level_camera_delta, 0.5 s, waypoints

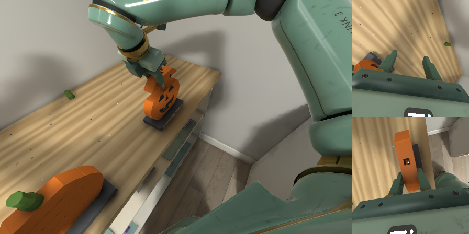R -66 263 369, 20 92 35, 85 1 -53, 33. L -437 190 106, -19 94 28, -6 -29 95, 63. Base. Camera 459, 0 78 63, 100 0 0

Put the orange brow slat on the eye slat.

R500508500500499500467 L500500500500502499500
